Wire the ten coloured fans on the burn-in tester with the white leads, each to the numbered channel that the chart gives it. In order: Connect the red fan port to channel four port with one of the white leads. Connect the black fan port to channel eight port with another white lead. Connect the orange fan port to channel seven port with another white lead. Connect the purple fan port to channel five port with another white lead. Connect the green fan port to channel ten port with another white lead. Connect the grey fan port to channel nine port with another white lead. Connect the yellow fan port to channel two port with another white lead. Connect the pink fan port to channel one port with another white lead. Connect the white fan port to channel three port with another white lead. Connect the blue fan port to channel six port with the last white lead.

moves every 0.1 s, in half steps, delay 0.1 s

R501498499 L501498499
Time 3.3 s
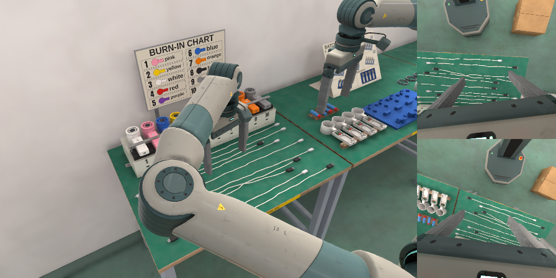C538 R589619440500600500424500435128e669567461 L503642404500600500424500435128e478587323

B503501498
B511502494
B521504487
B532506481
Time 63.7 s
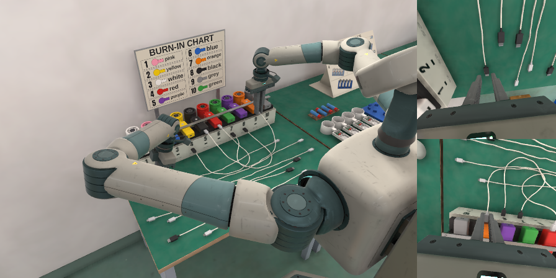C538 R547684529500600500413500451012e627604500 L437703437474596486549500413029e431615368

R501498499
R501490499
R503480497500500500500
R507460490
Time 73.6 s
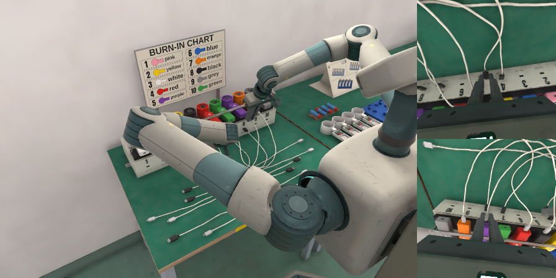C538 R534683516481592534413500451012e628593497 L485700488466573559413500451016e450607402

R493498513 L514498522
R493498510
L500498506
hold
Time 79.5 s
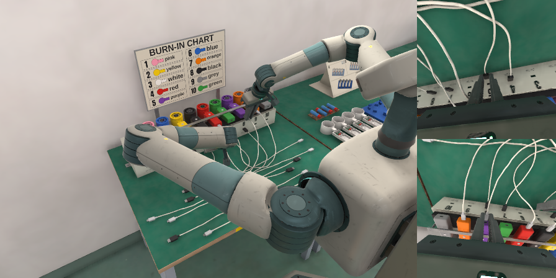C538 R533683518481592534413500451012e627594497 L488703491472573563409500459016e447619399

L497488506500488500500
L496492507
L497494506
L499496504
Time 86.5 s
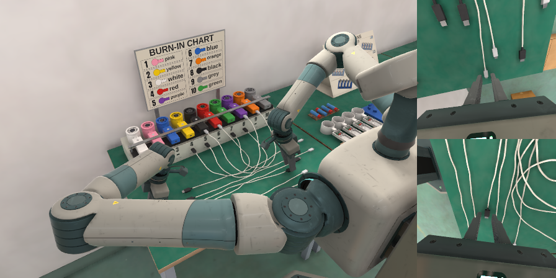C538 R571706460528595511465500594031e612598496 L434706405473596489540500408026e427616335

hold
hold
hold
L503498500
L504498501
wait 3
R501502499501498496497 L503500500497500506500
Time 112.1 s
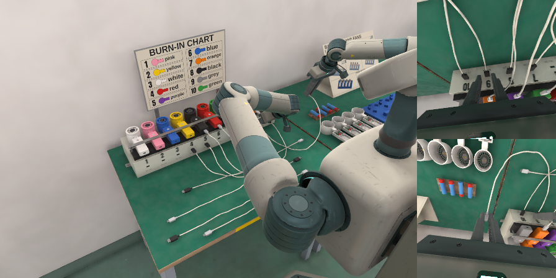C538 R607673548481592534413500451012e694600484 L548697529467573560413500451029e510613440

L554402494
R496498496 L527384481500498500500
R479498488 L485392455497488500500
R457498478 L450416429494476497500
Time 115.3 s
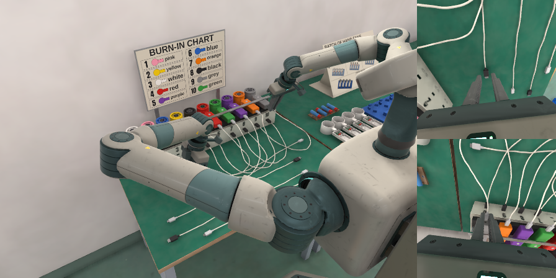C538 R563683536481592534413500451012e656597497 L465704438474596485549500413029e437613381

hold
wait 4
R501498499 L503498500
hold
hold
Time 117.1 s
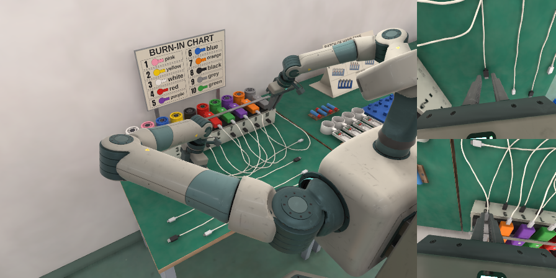C538 R562683537481593533413500451012e655598497 L465706437474596486549500413029e436614381

hold
hold
hold
hold
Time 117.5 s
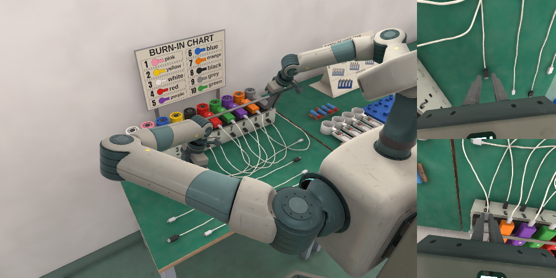C538 R562683539482593532413500451012e654598498 L465706437474596486549500413029e436614381

R500498503
R504498496
R504496493
hold
R503496494
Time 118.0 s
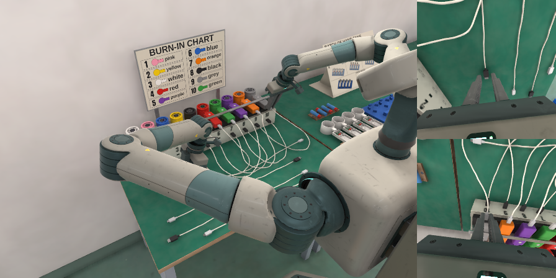C538 R562683539481592534413500451012e655598498 L465706438474596485549500413029e436614381

hold
hold
R500496497500500500513
hold
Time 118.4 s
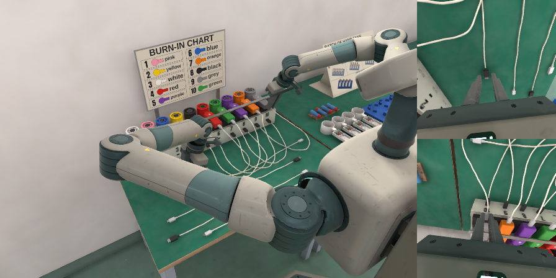C538 R562683539481592534413500451012e655598498 L465706438474596485549500413029e436614381

R501488499
R503478497
R504466493500506500500e500476494
R508456486500512500500
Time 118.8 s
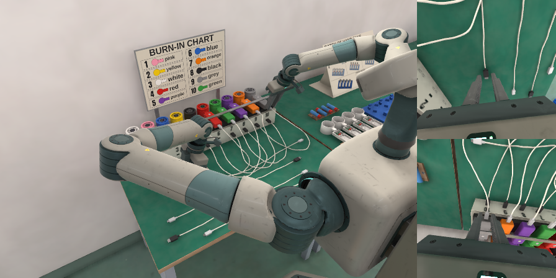C538 R562681538481592534413500451025e655597497 L465706437474596486549500413029e436614381

R514456474500522500500
R521462464500532500500
R531476454499542499500
R536486449497548500500
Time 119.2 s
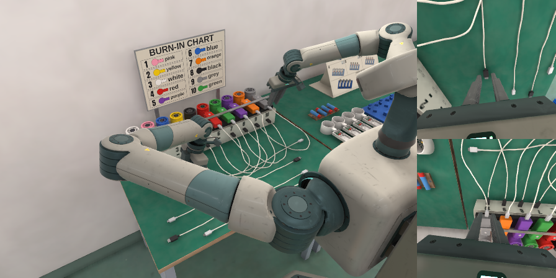C538 R565675534486592536407500465025e656591496 L465706437474596485549500413029e436614381

R542496446496550499500
R543502444496552499500
R543506444496552499500
R543508444497552500500
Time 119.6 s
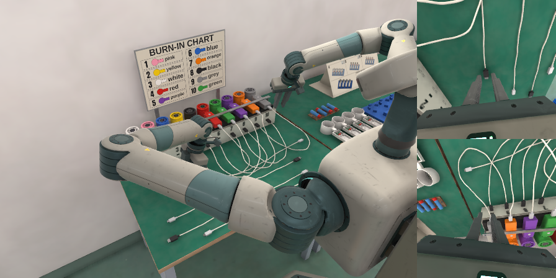C538 R570675527495593537401500488025e656590495 L465706437474596485549500413029e436614381

R542510443497552500500e487490499
R542510443497552500500e487490499
R543510444494552500500e487492499
R543512444494552500500
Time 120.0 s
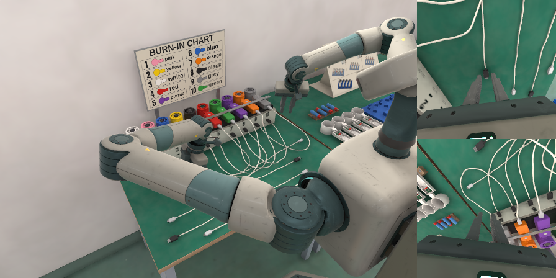C538 R577676518505593536401499516025e655588495 L465706437474596485549500413029e436614381

R543516447494550500500
R542522449497550500500
R542532454497550500500
R539540460496552501500
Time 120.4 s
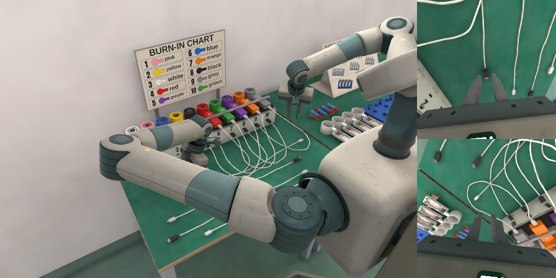C538 R584680509515594530411500546025e654588495 L465706437474596486549500413029e436614381

R535550470496552501500
R531556480496552501500e489530511
R523562491497552503500
R518564498497552503500
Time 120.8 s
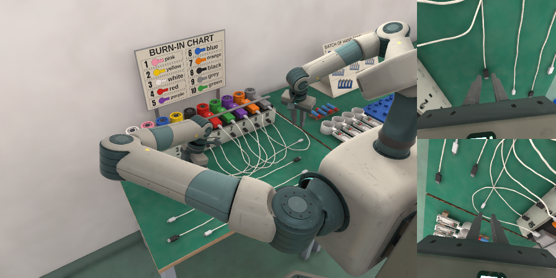C538 R589688506522595523428500569025e653592496 L465706437474596486549500413029e436614381

R517562503497550503500
R517560505497546503500
R520560508500532503500
R521562510501520501500
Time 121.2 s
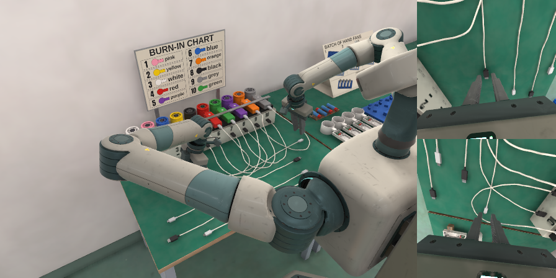C538 R591697506525596516446500584025e652597498 L465706437474596486549500413029e436614381

R521552510
R520538508500504500500
R514520505
hold
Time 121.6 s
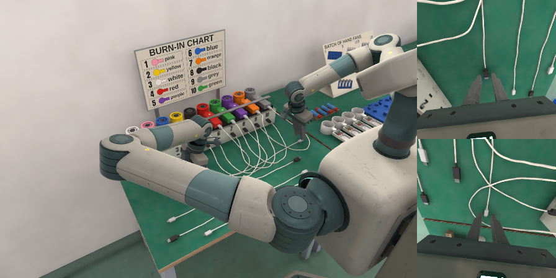C538 R594705508526595514451500587025e653603499 L465706437474596486549500413029e436614381

R503502500
hold
hold
R500502497503500497500 L501502499497502506500
R500506497506498491500e463496503 L503506500496504510500
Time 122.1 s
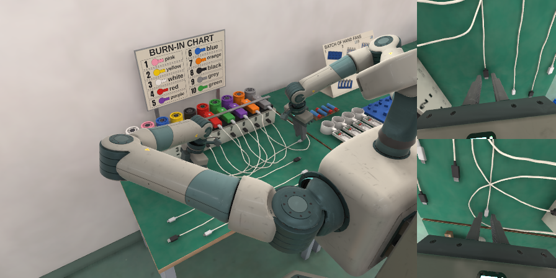C538 R595706508526596514451500587025e654604499 L465706437474596486549500413029e436614381

R499512496508498486500 L503512500495506514500
R499516496510498484500 L503516500493508516500
R499520496 L500522500
R500522497 L501522499496504507500
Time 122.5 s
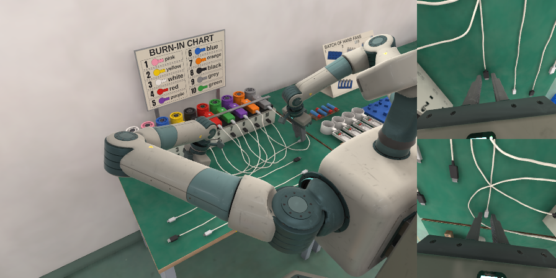C538 R594708508531593518450500587025e648604500 L465708438468593484547500412029e438615385

R501518499 L501516499
hold
hold
R500498497500500500475 L501500499500500500471
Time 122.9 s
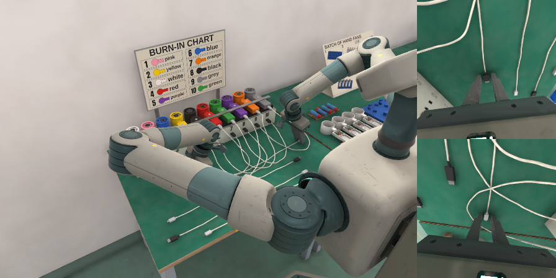C538 R594711508533592519450500587025e645605500 L465711438465592483545500411029e440616388

hold
R501498499
R501498499
hold
hold
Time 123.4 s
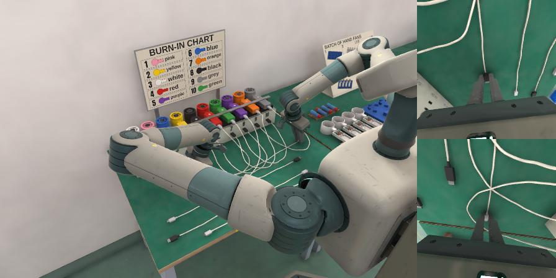C538 R594711508533592519450500587012e645605500 L465711438465592482545500411016e440617388

hold
R501478493 L504478496
R503458486 L513458490
R508436466500498500500 L527436473500504500500
R515426445500494500500 L542426454500508500500e497456486
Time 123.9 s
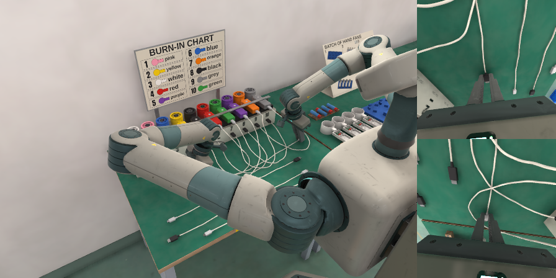C538 R595708507533592519450500587012e646604500 L466708437465592483545500411016e440615387

R523420425500492500500 L556420431500510500500e495446479
R526420413500488500500 L563416421500512500500e497446477
R514418405499486499500 L553414423499514499500e495448473
R497418405499484499500 L536414434497518500500e494450469
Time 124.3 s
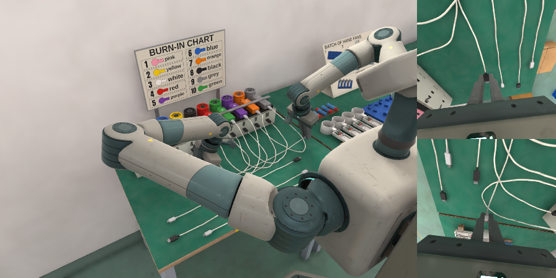C538 R598696496531592522446499584012e650597498 L475695428464592486540501408016e439607384

R471430421499482499500 L505426460497526500500e491458463
R450448443500476497500 L479442485497538500500e488466455
R432466464499474499500 L461460509499544501500
R416478480499470499500 L452472520500548500500
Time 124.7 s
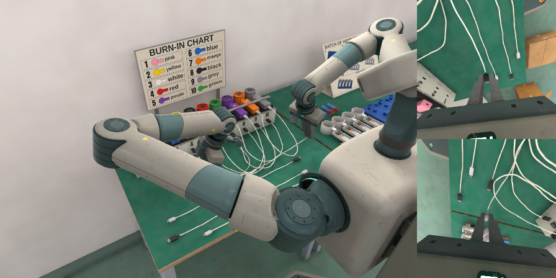C538 R592685484529592525435500576012e643587496 L475684422462592492522500402016e437599376

R395484487500464500500e404488496 L455480523500544500500
R377486489500456500500e391488492 L458484523501540501500
R361484491501450501500e387488487 L462486522501538501500
R353484491499448501500e388494483 L462488522501536501500
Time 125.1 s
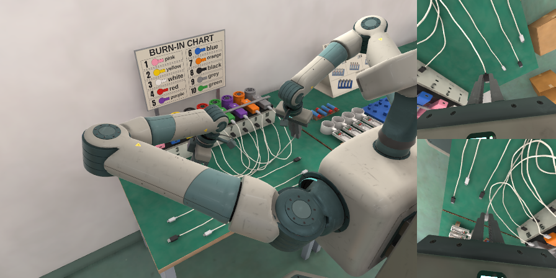C538 R577683482525592530423500564012e632586495 L468681425461592499501500400016e435599370

R353484491499448501500 L462488522501536501500
R351486492500448503500 L463488520500536500500
R351486492500446503500 L465488522500536500500
R351486492500446503500 L465488522500536500500
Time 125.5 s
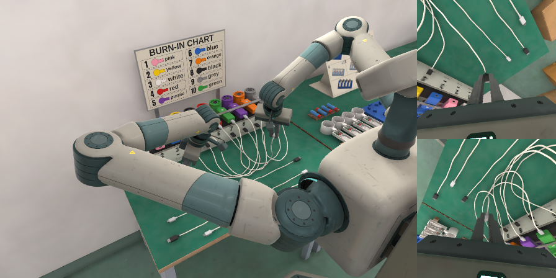C538 R553681481516592535408501540012e615585492 L462680429462592507482500402016e433599364

R351484492501446501500e409508473 L465488522501536501500
R351484492501448501500e412508470 L465488522501536501500
R351484492501448501500e416510469 L465488522501536501500
R351484492500446503500e420518470 L465488522500536500500
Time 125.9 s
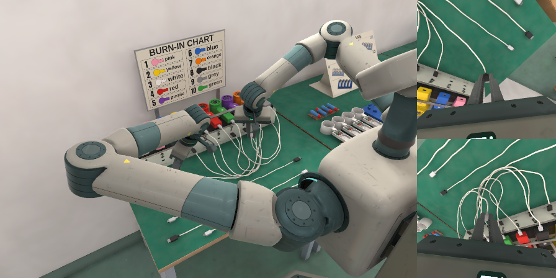C538 R527678480504592538400501508012e597586486 L455678433464592515461500408016e430600355

R351484492500446503500e425518468 L464488523500536500500
R351484492500446503500e425524468 L464488523501536501500
R353484493500448503500 L465488522501536501500
R356484493500448503500 L464488523501536501500
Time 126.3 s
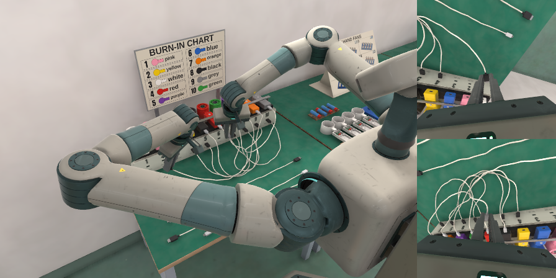C538 R506676478494593537401501483012e588588482 L450677436468592521445500416016e429601350

R374486495501454501500 L461486523500538500500
R394488494501462504500 L458486526500542500500
R419492497501470504500 L454484530501546501500
R439498499500478503500 L450482532501548501500
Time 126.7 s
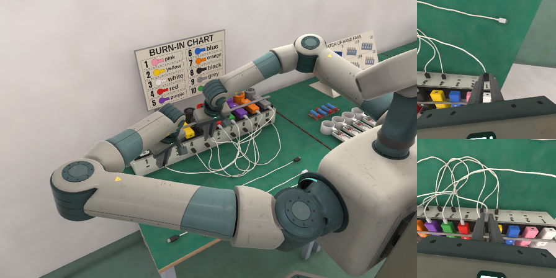C538 R486675477485593535408501460012e577592477 L443675440473592527429500430016e429603345

R446508504501484501500 L444482535501544501500
R449520506501488501500 L442482536501536501500
R456538513 L455486529501524501500
R466548523 L472490520
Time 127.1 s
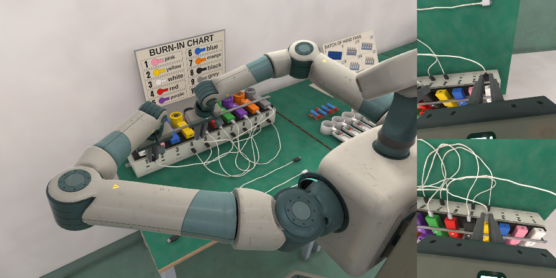C538 R477677478482592533413500452012e572596474 L435673445480592533415500448016e428604341

R478540529 L489494511e502494507
R486522528 L497496509
R490506521
R496500513 L501496501
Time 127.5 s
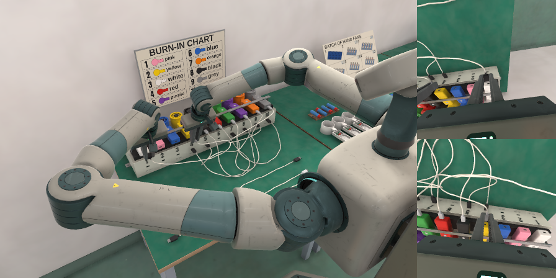C538 R473683482481592534413500451012e568602473 L432673448481592534413500451016e428604341

hold
R500498503
hold
hold
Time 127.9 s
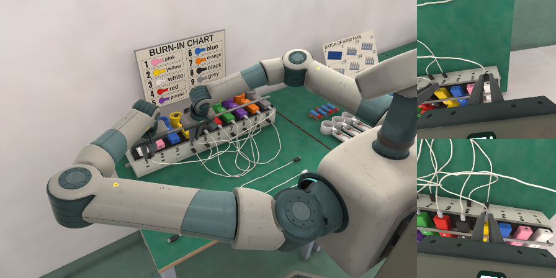C538 R472683483481592534413500451012e568603473 L432672448481592534413500451016e428604341

L503498500499500499500
hold
hold
hold
hold
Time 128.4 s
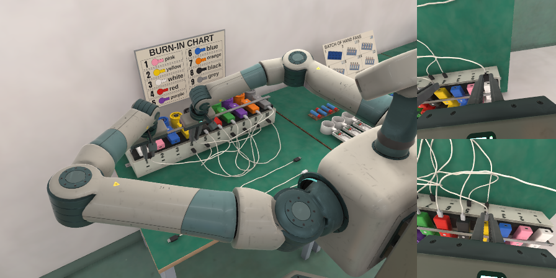C538 R472683483481592534413500451012e568603473 L432673448481592534413500451016e428603342

hold
R504496499 L504496499
hold
R506496500
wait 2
R503498500
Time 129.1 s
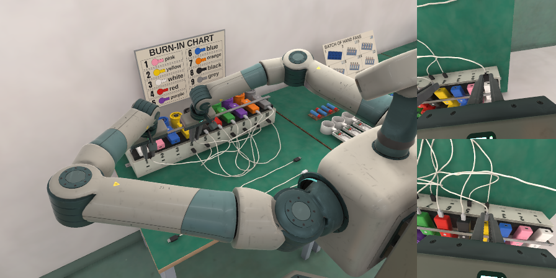C538 R472683483481592534413500451012e568603473 L432672448481592534413500451016e428603342

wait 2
R500498503
R499498507
R497498509
R496498510
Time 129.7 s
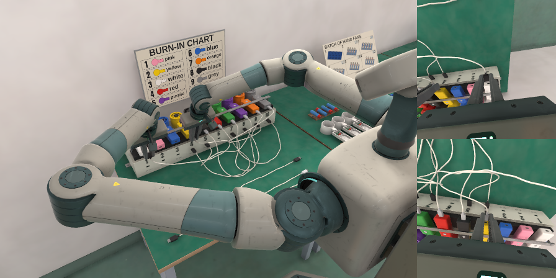C538 R472683484481592534413500451012e568603473 L432672448481592534413500451016e428603342

R494498511
R495498514
R493496516
R493496518
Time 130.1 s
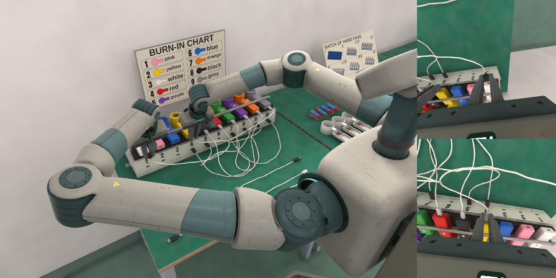C538 R471683486481593533413500451012e567604472 L432672448481592534413500451016e428603342

hold
R495496517
hold
hold
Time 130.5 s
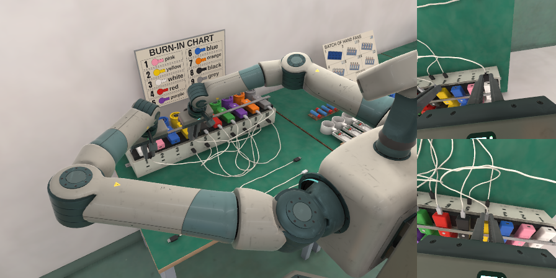C538 R470683486482593532413500451012e566605472 L432672448481592534413500451016e428603342

hold
hold
R503496500
R506496494
R507496493
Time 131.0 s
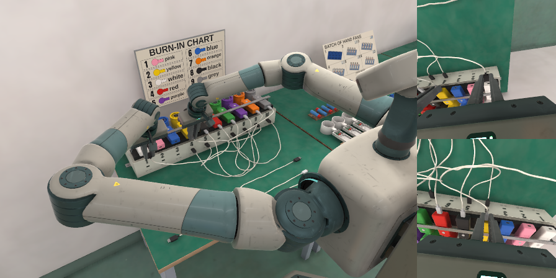C538 R470683487482593533413500451012e566605472 L432672448481592534413500451016e428603342

hold
hold
hold
R504496496499500499513
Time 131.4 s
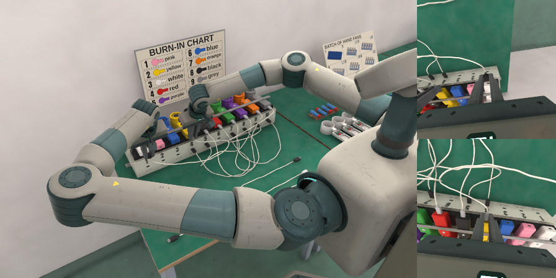C538 R470683487481592534413500451012e567604473 L432673448481592534413500451016e428603342

R503494497
R504486499
R504478499
R510462490500504500500
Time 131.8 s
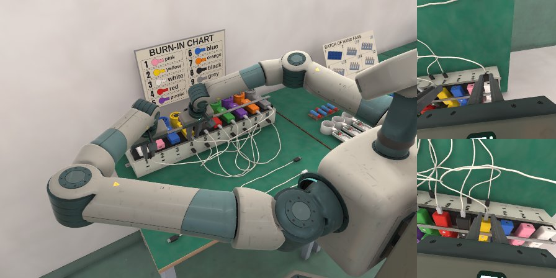C538 R470682486481592533413500451025e567603472 L432672448481592534413500451016e428603342

R520448483500510500500 L506498503
R548448480500518500500 L519498512
R582458482499528501500 L537500528
R613474490497536500500 L559508546
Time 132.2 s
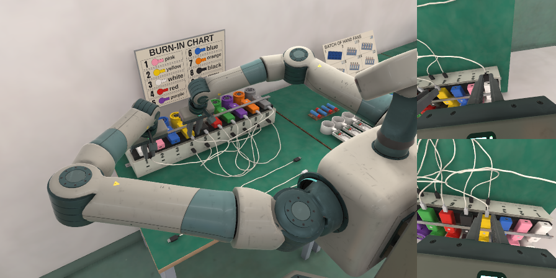C538 R473676485482592534411500454025e568599472 L432673448481592534413500451016e428603342

R634488500497542500500e573456540 L573520560
R646496505496544499500 L567554560
R649500505497544497500 L549588550
R650500506497544497500 L527614535e505546561
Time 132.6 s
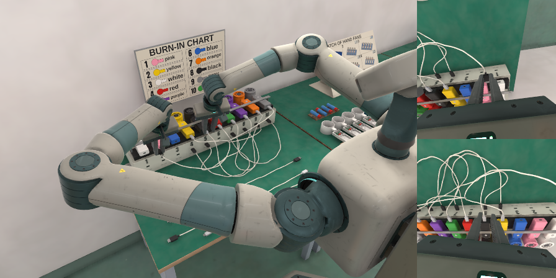C538 R491673484489592536404499473025e580591479 L441676457481592533413500451016e430603353

R649500505496544499500 L509622523e502554544
R650500506496546499500 L499610518e502550535
R651502505496546499500 L495590517e503542531
R650502506496546499500 L492556523501500501500e505530530
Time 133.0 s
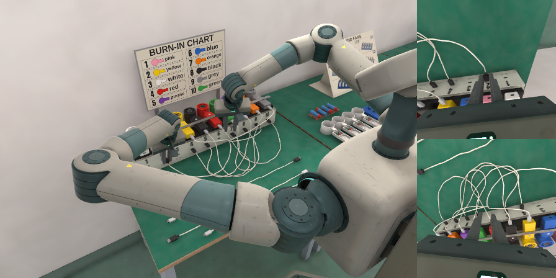C538 R513673485498593537400499496025e594587485 L444694462481592533413500451016e430610361

R650502506496546499500 L492528523
R650502506496546499500 L490508519
R650502506496546499500 L494500511
R650502506496544499500 L497498506
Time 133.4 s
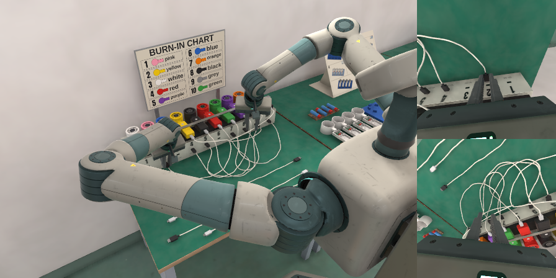C538 R536674486506594534402499521025e609584490 L442701465481592534413500451016e431613365

R649502505496544499500e611494518 L500498503
R650502506496544499500e615496514
R649502505497544500500e618494508
R649500505497546500500
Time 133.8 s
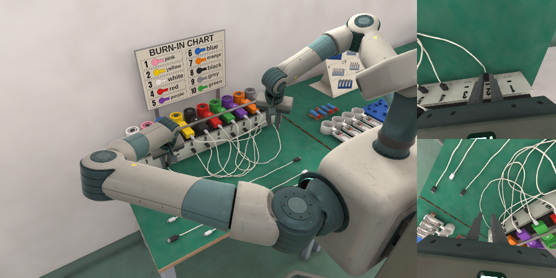C538 R562674488514594530411499546025e631582494 L442702466481592534413500451016e431614365

R647502504497544500500
R646500505497544500500
R644502507497544500500
R644502507497544500500e633520484
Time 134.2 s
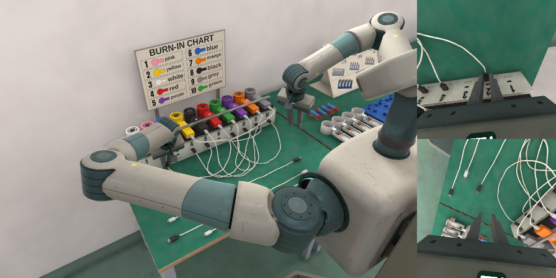C538 R582674489519595525423499563025e647583494 L442701466481592534413500451016e431614365

R640502505497542500500e634520477
R627500504499538501500e623518472
R610500501499534501500
R591500502500528500500
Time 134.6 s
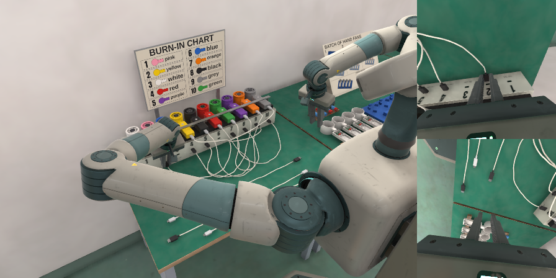C538 R606675491524595518441499581025e673587490 L442701466481592534413500451016e431614365

R572500500499522499500
R547498501499514499500
R525498500
hold
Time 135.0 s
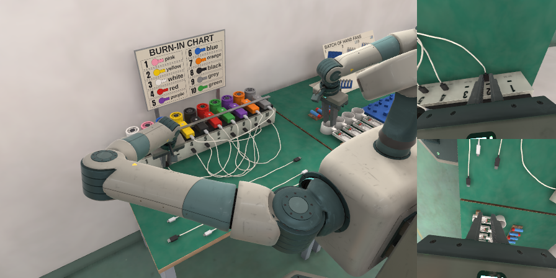C538 R616675491525596515450500587025e681589487 L442701466481592534413500451016e431614365

hold
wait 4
R500500497 L499498499
hold
hold
